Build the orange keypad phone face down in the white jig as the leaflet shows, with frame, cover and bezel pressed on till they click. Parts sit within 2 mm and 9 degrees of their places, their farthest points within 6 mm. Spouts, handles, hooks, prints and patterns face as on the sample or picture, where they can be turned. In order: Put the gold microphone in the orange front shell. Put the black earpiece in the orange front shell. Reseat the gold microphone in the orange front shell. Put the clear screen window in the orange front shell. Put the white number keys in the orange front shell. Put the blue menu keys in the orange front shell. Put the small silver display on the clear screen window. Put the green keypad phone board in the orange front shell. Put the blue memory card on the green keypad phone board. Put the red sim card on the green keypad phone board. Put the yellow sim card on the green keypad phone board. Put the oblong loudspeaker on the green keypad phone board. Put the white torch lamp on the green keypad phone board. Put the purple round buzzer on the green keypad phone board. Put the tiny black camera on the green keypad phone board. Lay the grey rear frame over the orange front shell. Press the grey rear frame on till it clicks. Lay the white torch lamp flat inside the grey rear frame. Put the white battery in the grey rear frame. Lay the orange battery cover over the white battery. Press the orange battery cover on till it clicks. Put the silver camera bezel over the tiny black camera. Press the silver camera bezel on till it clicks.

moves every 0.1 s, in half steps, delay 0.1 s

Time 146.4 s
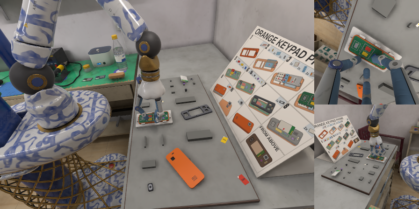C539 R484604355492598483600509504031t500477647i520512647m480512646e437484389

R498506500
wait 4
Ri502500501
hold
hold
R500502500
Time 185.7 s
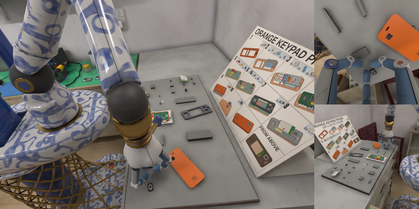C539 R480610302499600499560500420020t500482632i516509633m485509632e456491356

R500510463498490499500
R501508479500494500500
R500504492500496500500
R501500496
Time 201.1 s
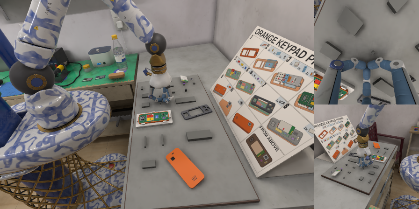C539 R494614389500600499597500524004t500491633i509506633m491505633e441488393

Rt500501499i498499498m502499498
Ri497499497m503498497
hold
hold
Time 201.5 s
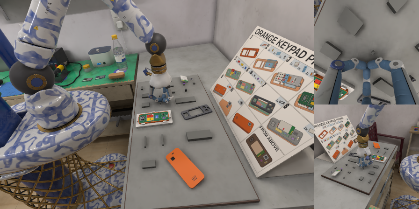C539 R494614389500600499597500524004t500491633i509506633m491505633e441488393

R500498500
R500494500
R500490500
R500486498
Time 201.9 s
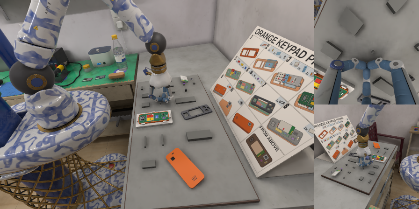C539 R494613389500600498597500524004t500491633i509506633m491505633e440488393

R500480498500502500500
R499476496
R500472492
R502474481498504500500
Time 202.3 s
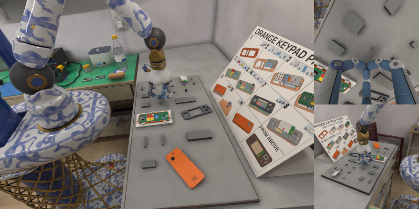C539 R494608389500600499597500523004t500491633i509506633m491505633e438486392

R503478469498506500500
R508484453500508500500
R508494439500512500500
R510506428500514500500e519504483
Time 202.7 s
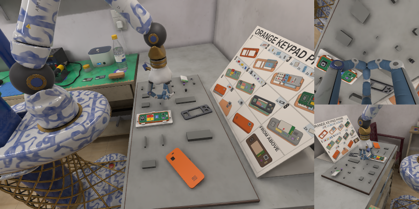C539 R495604378500600498599500517004t500491633i509506633m491505633e438483387

R509514426500514500500
R509516434500514500500
R506514447500512500500
R504512462500508500500
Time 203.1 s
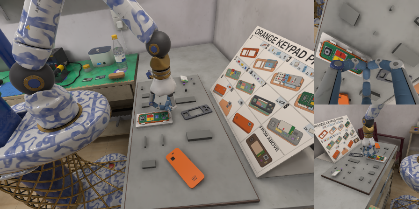C539 R497607364500600499600500507004t500491633i509506633m491505633e443485383

R503510477
R503506487500502500500
hold
hold
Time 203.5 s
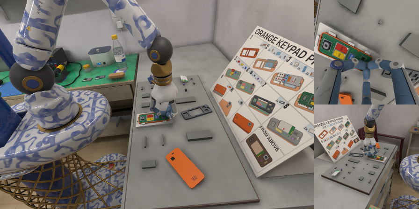C539 R497609361500600499600500505004t500491633i509506633m491505633e445486381

R500500500i498498498m503499497
hold
hold
R500502498498500499500
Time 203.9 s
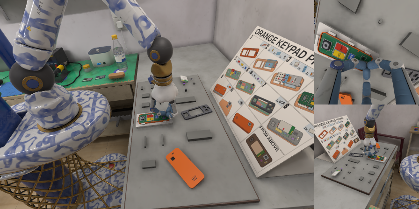C539 R497609361500600499600500505004t500490633i509505633m492505632e445486381

R500504498
hold
R500502500
hold
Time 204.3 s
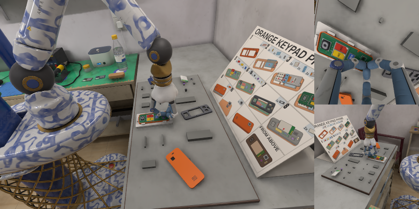C539 R497610360500600498600500505004t500490633i509505633m492505632e445486382

hold
hold
Rt500501500i499499499m501500500
Rt500499500i499500500m501500500
Ri501501500m499501500
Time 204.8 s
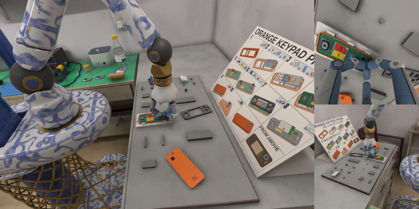C539 R497610361500600498600500505004t500490633i509505633m492505632e445486382

Rt500498500i502501500m498501500
Rt500495500i504502500m496502500
hold
Rm497501500
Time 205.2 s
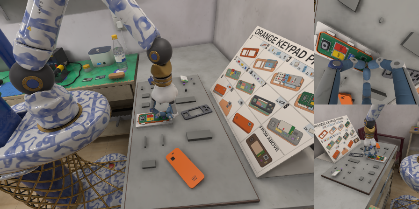C539 R497610361500600498600500505011t500486633i512507633m489507632e445486382

hold
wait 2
R500498500
R500494500
R500492500
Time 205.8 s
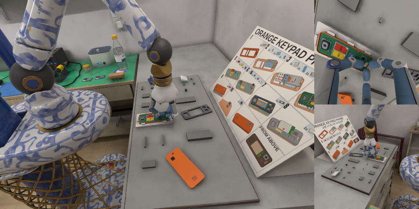C539 R497609360500600498600500505014t500485633i513507633m487507632e445486382

R500492500
R500494500
R500496500
R500496500
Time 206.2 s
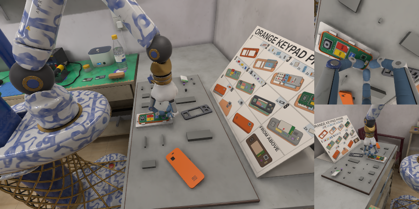C539 R497608360500600498600500505014t500485633i513507633m487507632e444485382

hold
hold
hold
R502498508500494500500t500501500i499500500m501500501
R506496515500488500500
